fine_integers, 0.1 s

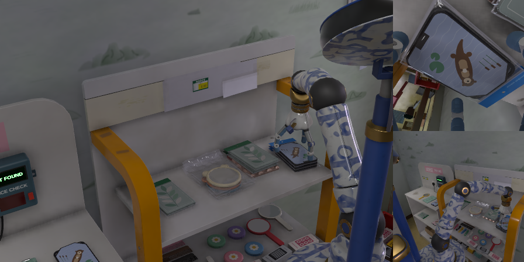R 526 -205 59, 0 -1 -100, 100 -4 0, 120, tips 0 -69 148, 59 32 147, -59 32 147. Base. Camera -607 900 950, 75 -46 -47, -53 -85 -2
52612,-20545,5884,22552,21740,-58,11978,0,-6948,14773,5928,3237,14660,-5864,3169,14684,0,0,0

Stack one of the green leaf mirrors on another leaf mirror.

53357,-18871,6259,19249,24816,-68,14210,0,-8348,14573,7227,4137,14560,-7264,4169,14584,-5,-8,0
